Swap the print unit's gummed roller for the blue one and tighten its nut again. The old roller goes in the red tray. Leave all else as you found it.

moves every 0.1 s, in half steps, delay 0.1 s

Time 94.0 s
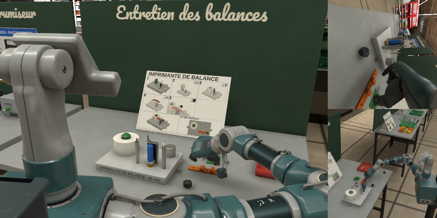C519 R539634478523576561406500535039t515510624i515584626m506543574r490540566l478539560e582592367

hold
hold
hold
R501512506t501501500i500499500
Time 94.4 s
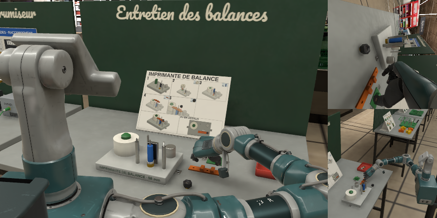C519 R540634479523577560406500535039t515510624i515584626m506543574r490540566l478539560e582592368

R501524513502498501500
R503528514t500501500
R502526508
R500522504
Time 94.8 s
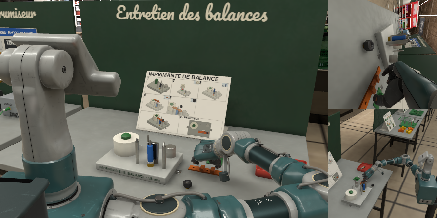C519 R541639482522576561406499535038t515510624i515584626m506543574r490540566l478539560e582593370

R497518501
R498510499
hold
hold
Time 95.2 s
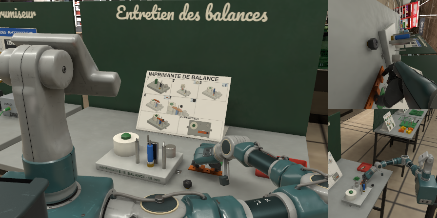C519 R541642482522576561406499534038t514511624i515584626m506543574r490540566l478539560e581594371

Rt501505500i500495500
hold
Ri500495500
Rt501504500i500495500
Rt501499500i500499500
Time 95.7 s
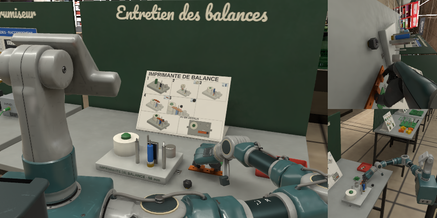C519 R541642482522576561406500534032t514514624i515578626m506543574r490540566l478539560e581594371

Rt502507500i501492499m500500499r500500499l501500499
R497500498t502516498i501484497m500500497r500500497l501500497
Rt502523496i502479495
Ri502480496m500500497r500500497l501500497
Rt503523496i503478496m500500497r500500497
Rt503523496m500500497l500500498
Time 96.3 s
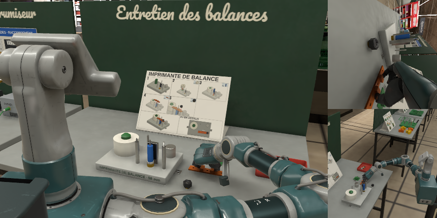C519 R541642482522576561406500534030t513515624i515576625m506544571r490540562l479539557e581594371

Rm500500497r500500497l500500498
hold
R497488498m500500497r500501497l500501498
R497468498
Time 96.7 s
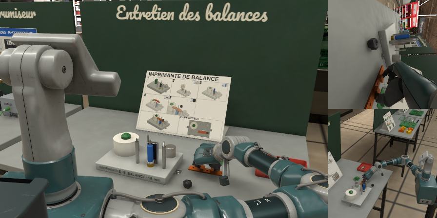C519 R541642482522576561406499534030t514515624i515576625m506544567r490540559l479539554e581594370

R493436500m500500497l500501498
R487410499
R481396497m500501498r500501499l500501499
R476392497
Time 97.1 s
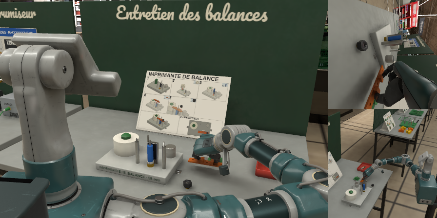C519 R540631482522576561406499535030t514515624i516576626m506544564r490541557l478541552e581592371

R464398496
R446408496r499502499e488458526
R419432497
R402460495
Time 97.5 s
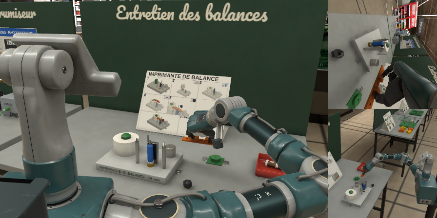C519 R533610482522576561406499535030t514515624i516576626m506545563r490542556l478541551e580585374

R392484496
R389494496500502500500
R390498495
R391504493500500500500e466482554
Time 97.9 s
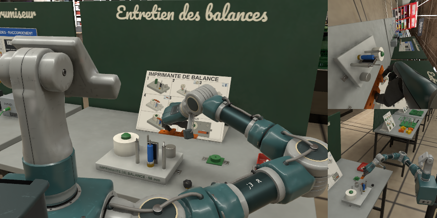C519 R512604482523576561406500535030t514515624i516576626m506545563r490543556l478542551e575581384

R406506495
R429508496
R455508496
hold
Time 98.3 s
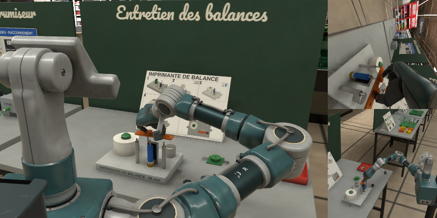C519 R492606481523576561407500536030t514515624i516576626m506545563r490543556l478542551e568578395

R495500497
hold
hold
hold
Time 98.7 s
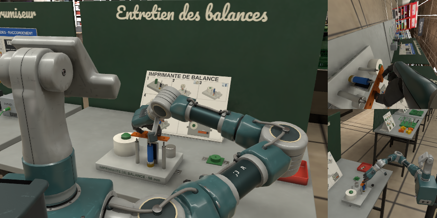C519 R490606481523576561407500535030t514515624i516576626m506545563r490543556l478542551e567578396

R498500499502500501500
R498502499503500502500
R499506497
R498508496503500499500
R497510498
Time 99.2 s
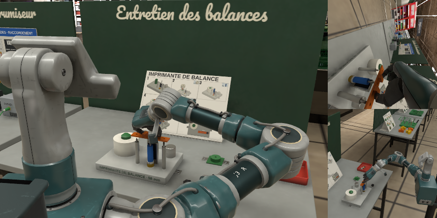C519 R490607481522576562407498536030t514515624i516576626m506545563r490543556l478542551e568579396

R497510498
R498512499
R497512498
R497512498
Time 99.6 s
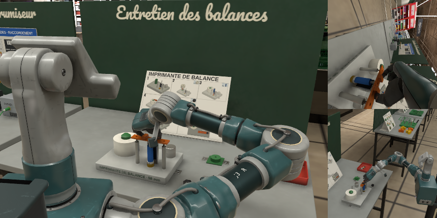C519 R490609481522575562407498535030t514515624i516576626m506545563r490543556l478542551e568580396

R497510498
R498510499
R498510499
R499510497
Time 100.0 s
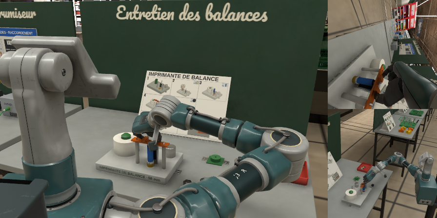C519 R490612481522575562407498536030t514515624i516576626m506545563r490543556l478542551e568581396

R498510496
R498508499
R498498499t505523496i502478495l500500499
hold
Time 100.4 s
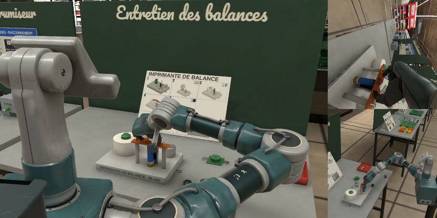C519 R490613481522575563407498536030t513515624i515576626m506545563r490543556l478542551e568582395

hold
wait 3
Rt502516497i501485497
Rt501505500i500495500
Rt500499500i500501500
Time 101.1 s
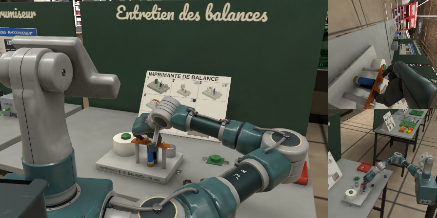C519 R490613481522575562407499535031t514515624i515577626m506545563r490543556l478542551e568582396

Rt500499500i500501500
R498500499t500498500i500501500
Rt500498500i500502500
Rt501497500i501503500
Rt501497500i500502500
R498494499t501495500i500503500m500500501r500499501l500500501
R497478498t502495500i500503500m500499505r500498504l501499503
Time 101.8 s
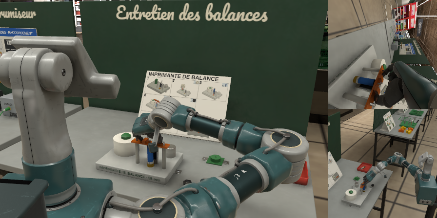C519 R490613481522575562407498535037t514511624i516581626m506545563r490543556l478542551e568582396

R500460496499502502500t501498500m500498507r500499503l501497504
R517456485491508506500t500501500i499501500m500499507r500499506l501499504
R536460473484514511500m500500506l500500502
R547476466480518513500m500501504l500500502
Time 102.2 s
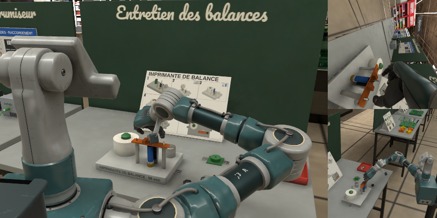C519 R493606479522578558408497539040t515508624i515584626m506543571r490541561l478540555e569579394

R551490464479520515500r500500502
R552500462478522517500m500500501r500500502l501500502
R551502464478522517500m500500501r500500502
R550504465478522517500l501500502
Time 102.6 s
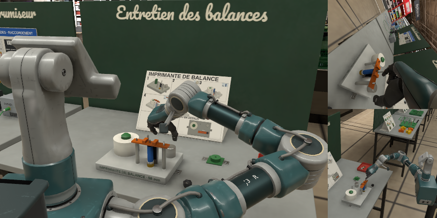C519 R504604471520589542416494553040t515509624i515584626m506543574r490541564l478539557e574579386

R547512466478520517500t500503500i500498499r500499501l500500502e519502458
R545524469478520517500t500505500i500497499r500499501e518508460
R540536473476522516500i500495500
R535554477476522516500t500504500i500495500
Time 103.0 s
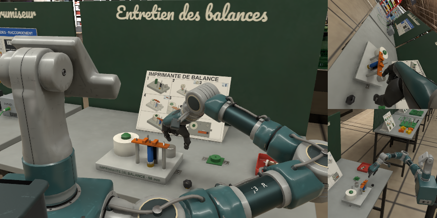C519 R515608463513596524426494566035t515512624i515581625m506544574r490540566l478539559e578580377

R528568482478520517500t500504500i500496500
R523578486479520515500
R516580489482518514500t501504500i501494500m500500499
R510566492486514510500t500501500i500499500m501500500
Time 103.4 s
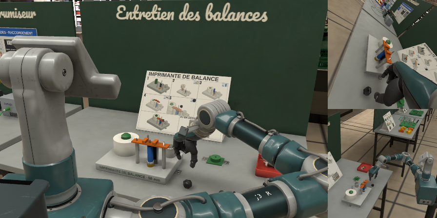C519 R520624459504600506437498578029t515516624i515577625m506544574r490540566l478539559e581586372

R506546494491508506500t501506499i501494499m500500499r500500499
R502520497496504502500t500499500i500502500m500500501r501500500
R499506497t500499500r500500501
hold
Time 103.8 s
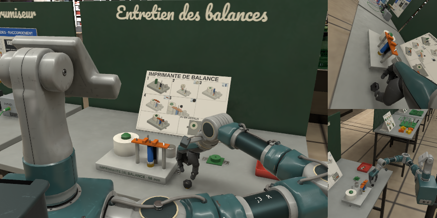C519 R522632458500600500442500581024t515519624i516574625m506544574r490540566l478539559e581589371

R498498499500500500500
R498498499t500499500
Rr500500499
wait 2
R498510499500494500500t500503500i500497500
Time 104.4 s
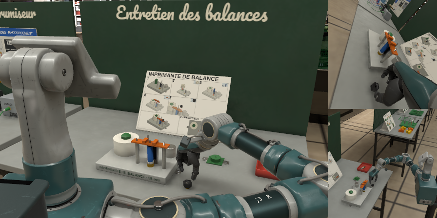C519 R522632458500600500442500581027t515517624i515576625m506544575r490540566l478540559e581589371

R498522499500488500500t500504500m500500499
R498528499500488500500t500502500i500499500e499504502
R498530499501490498500t500503500i500497500e499504502
R499528497501492498500t500508499i500492499m500500498r500501498l501500498e498502499
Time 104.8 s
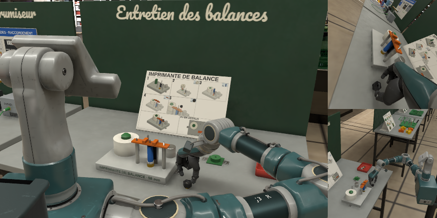C519 R522637459500600500436500577023t515520624i515574625m506544574r490540566l478540559e581590371

R499524497500496500500t500502500i500498500m500500501r500501500l501500500e501506498
R498512499t500497500i500503500m500500501r500500501
hold
R497500498
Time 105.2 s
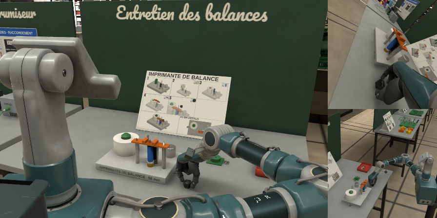C519 R522641458500600500434500575021t515522624i515572625m506543574r490540566l479540559e581590371

Rt500502500i500498500
Rt500504500i500496500
Rt500504500
R498498499t500504500i500497500
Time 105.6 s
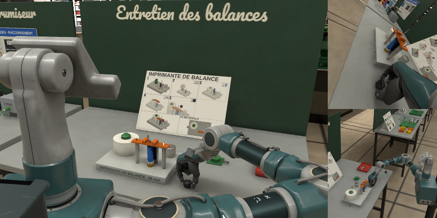C519 R522641458500600500434500575019t515523624i516570625m506543574r490540566l479539559e581590371

Ri500497500
Rt500503500i500497500
Rt500499500i500501500
Rt500504499i500496499m500500499r500500499
Rt500507499i500493499m500500497r500500497l500500497
Rt500505499i500494499
Rt500506499m500500497r500500497
